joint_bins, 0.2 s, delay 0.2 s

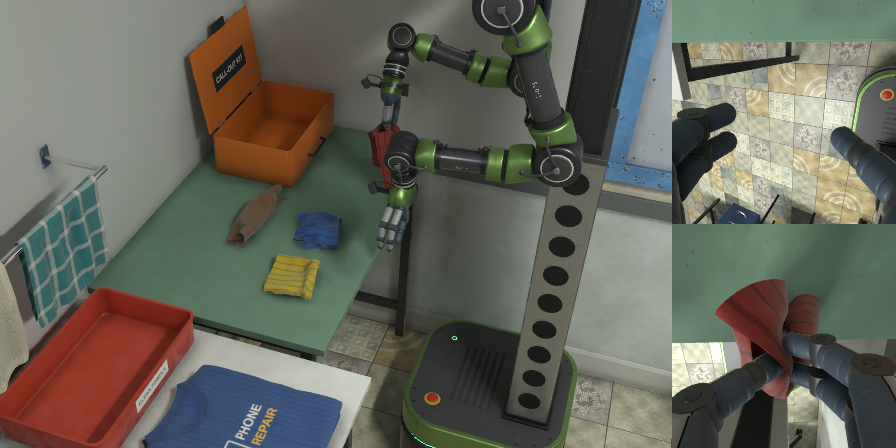R joints -6 -9 115 40 -99 100, 401 -115 197, 4 0 -100, 8 -100 0, 0, tips 0 -6 142, 12 7 144, -12 6 144. L joints 5 -30 119 14 -91 80, 266 269 119, 3 43 -90, -8 -90 -43, 69, tips 0 43 146, 12 -42 146, -12 -42 147. Torso joints 799. Base. Camera -161 1843 1401, 27 -75 -60, -94 -35 1

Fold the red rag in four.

127 120 135 128 129 129 0 128 128 128 128 128 128 128 128 128 128 128 128 128 128 128 139 128 128 128 128 128 128 128 128 128 128 128 128 128
